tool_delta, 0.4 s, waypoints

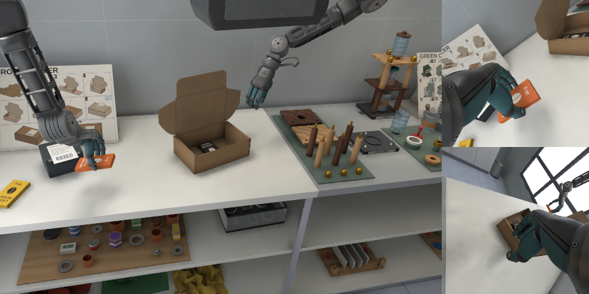R 174 599 1230, -11 99 7, -52 1 -86, 41, tips 15 19 124, 21 75 126, 4 75 126, -12 76 122. L -351 649 895, 12 99 7, 0 7 -100, 52, tips 15 -11 124, 21 -78 125, 4 -79 125, -12 -75 121. Base. Camera 762, 3 55 84, 100 -5 0

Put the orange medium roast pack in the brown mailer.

R500500500500500501501t500500500i500500500m500500500r499500500 L594459504504504568486t500488499i500507500m500504499r499500501 B500500500
